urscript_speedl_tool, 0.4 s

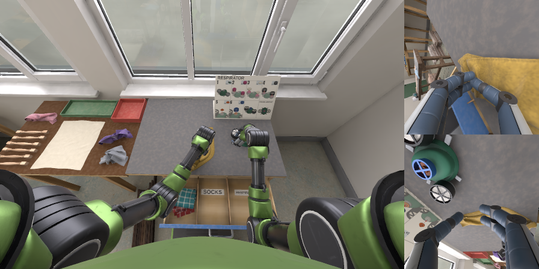R 195 709 427, -27 93 25, -37 14 -92, 29, tips 0 -24 145, 12 22 147, -12 23 147. L -68 807 322, -57 71 -41, 58 70 41, 0, tips 0 6 143, 12 -3 145, -12 -5 146. Base. Head 0 57. Camera 1601, 0 84 54, 100 0 0

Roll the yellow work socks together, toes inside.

speedl(in_tool([0.000, 0.000, 0.000, 0.00, 0.00, 0.00]), a=5) # right
rq_move(195) # right
set_thumb([0.000, 0.000, 0.000]) # right
set_index([0.000, 0.000, 0.000]) # right
set_middle([0.000, 0.000, 0.000]) # right
speedl(in_tool([0.001, -0.008, 0.001, 0.00, 0.00, 0.00]), a=5) # left
rq_move(227) # left
set_thumb([0.000, 0.010, 0.002]) # left
set_index([0.000, -0.010, 0.001]) # left
set_middle([0.000, -0.012, 0.002]) # left
set_base([0.000, 0.000, 0.000])
set_head([0.00, 0.00])
